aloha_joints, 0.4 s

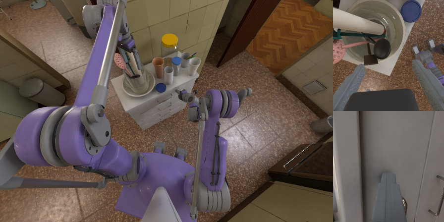R joints -13 52 158 40 40 -142, 530 70 97, 57 57 -59, -45 -39 -80, 0. L joints 18 3 84 3 81 -36, 404 306 460, 1 0 -100, -31 -95 0, 80. Torso joints 262. Camera 14 15 931, 36 10 -93, 27 -96 0
[0.306, 0.044, 1.472, 0.050, 1.417, -0.622, 1.00, -0.228, 0.903, 2.762, 0.691, 0.701, -2.481, 0.00, 0.262]

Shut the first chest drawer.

[0.307, 0.044, 1.472, 0.050, 1.417, -0.622, 1.00, -0.178, 0.796, 2.815, 0.734, 0.732, -2.537, 0.51, 0.262]
